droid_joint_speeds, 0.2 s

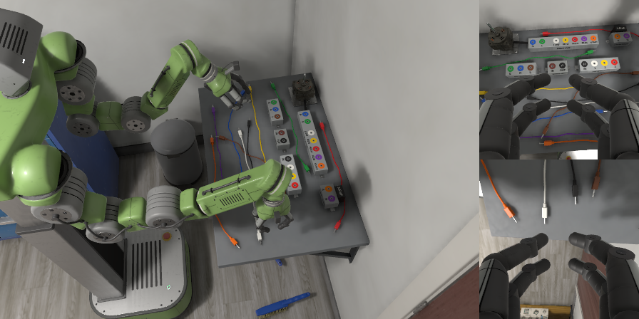R joints 4 22 69 25 69 -158 60, 602 -232 156, 0 0 -100, 100 8 0, 24, tips 18 -20 147, 18 20 146, -18 20 146, -18 -20 146. L joints -4 -12 86 71 50 -136 139, 580 166 275, 62 -3 -79, -8 -100 -3, 21, tips 18 19 146, 18 -18 146, -18 -18 146, -18 18 146. Torso joints 686. Base. Camera 497 -738 1246, 3 56 -82, 99 -14 -6

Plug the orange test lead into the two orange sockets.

[-0.12, -1.34, 0.92, 0.49, 0.17, -0.19, -0.41, 0.81, 0.000, 0.000, 0.000, 0.000, 0.000, 0.000, 0.000, 0.000, 0.000, 0.000, 0.000, 0.000, 0.17, -0.20, 0.06, -0.02, 0.44, -0.18, -0.51, 0.86, 0.000, 0.002, 0.005, 0.000, -0.005, 0.002, 0.000, -0.005, 0.002, 0.000, 0.005, 0.004, 0.000, 0.000, 0.000, 0.00]
